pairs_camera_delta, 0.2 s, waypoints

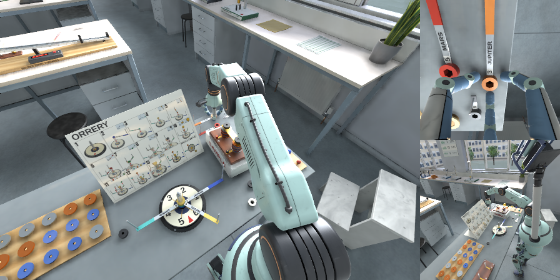R 21 -137 978, 1 62 78, -3 -78 62, 42, tips 0 -29 147, 25 15 146, -25 15 147. Base. Camera 1541, 0 -63 -78

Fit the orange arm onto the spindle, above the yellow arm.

position x=+0 y=+0 z=+0 rotation rx=-0.1 ry=+0.0 rz=+0.0 grip=-10 thumb thumb_x=+0 thumb_y=+5 thumb_z=+0 index index_x=-4 index_y=-3 index_z=+0 middle middle_x=+5 middle_y=-3 middle_z=+0 | base forward=+0 left=+0 turn_left=+0.0
